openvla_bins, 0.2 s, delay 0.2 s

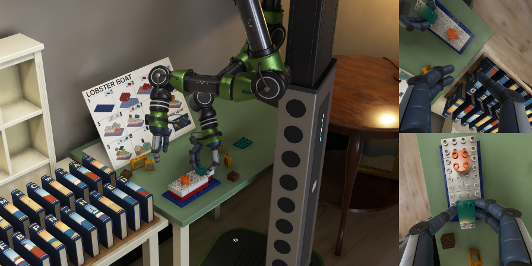R 10 120 2062, -20 91 35, -71 -38 59, 29, tips 0 -22 143, 12 24 146, -12 24 146. L -127 62 1918, -1 85 52, -18 51 -84, 42, tips 0 30 146, 12 -29 147, -12 -29 147. Base. Camera 1967, 1 -86 -51

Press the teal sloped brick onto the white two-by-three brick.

128 128 128 128 128 128 80 128 125 129 128 129 128 128 129 128 128 128 128 128 128 128 85 128 128 128 128 128 128 128 128 128 128 128 128
